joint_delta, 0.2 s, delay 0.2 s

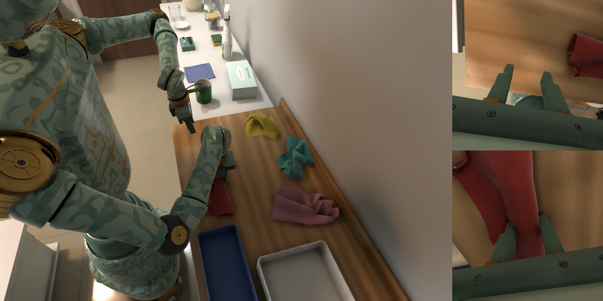R joints 51 16 -64 92 90 -123 13, 434 -54 17, 0 1 -100, 100 4 0, 33. L joints 87 41 -101 129 92 -99 122, 373 142 103, 19 1 -98, 0 -100 -1, 41. Torso joints 358. Base. Camera 371 -551 767, 12 63 -77, 98 -20 -1

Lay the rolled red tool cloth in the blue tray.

R508503497511512490515497 L500500500500500500500500 B500500500
